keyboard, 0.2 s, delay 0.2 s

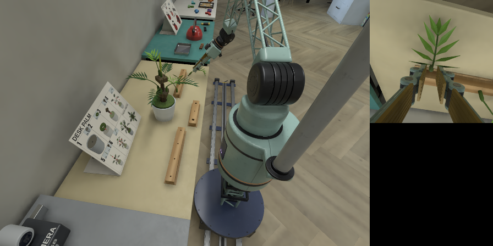R 104 786 1363, -60 80 3, -6 0 -100, 23. Base. Camera 1583, 1 72 69, 100 -2 0

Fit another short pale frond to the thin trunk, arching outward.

> a10 f16 l1
